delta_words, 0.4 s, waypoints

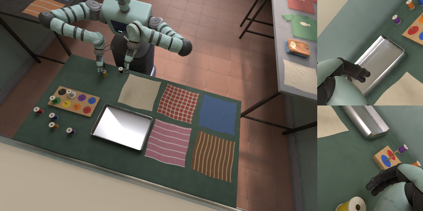R -322 907 683, 0 100 0, -12 0 -99, 49, tips 12 9 105, 17 70 105, 3 70 105. L -115 740 595, 0 100 0, 26 0 96, 81, tips 13 10 103, 18 -89 104, 3 -89 105. Base. Camera 1754, 7 91 42, 100 -8 0

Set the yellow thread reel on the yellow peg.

R right 1 down 26 close 13t500507500i500495500m500496500 L right 0
